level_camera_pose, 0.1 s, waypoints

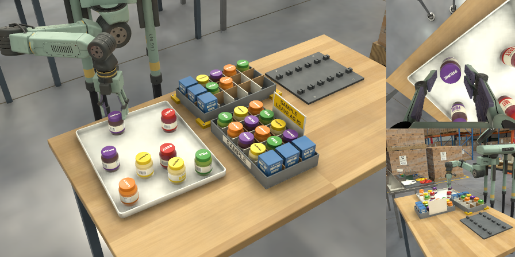R -303 920 1236, 0 100 0, 99 0 -15, 60. Base. Camera 1009, -3 63 78, 100 4 0
R424730559500600500599500485060 B500500500

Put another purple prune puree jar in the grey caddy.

R424732559500600499599500485060
